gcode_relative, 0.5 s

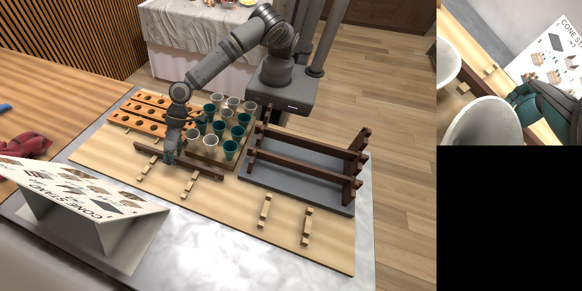R 606 -199 50, 0 0 -100, 100 0 0, 25, tips 12 21 104, 18 58 105, 4 58 105. Base. Camera 955 96 636, -59 -24 -77, -39 92 1

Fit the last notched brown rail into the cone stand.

G91 G1 X0.6 Y0.0 Z-2.1 A0.1 B0.0 C0.1 S15.8
M100 (thumb) 0.4 9.4 0.1
M100 (index) 1.0 -4.8 0.1
M100 (middle) 0.0 -4.8 1.1
